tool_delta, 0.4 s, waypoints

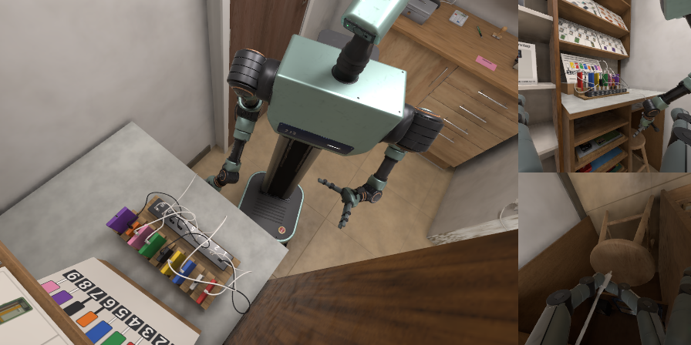R -146 1207 455, -57 82 -1, 51 34 -79, 46, tips 0 -8 146, 12 104 128, -12 6 145. L 388 901 315, -94 -20 -28, -29 5 95, 126, tips 0 96 132, 12 -103 128, -12 -103 128. Base. Camera 1848, 11 90 43, 99 -12 0

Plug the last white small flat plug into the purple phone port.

R500500500500500500485t500512494i500500500m500487494 L500500500500500500500t500500500i500500500m500500500 B500500500
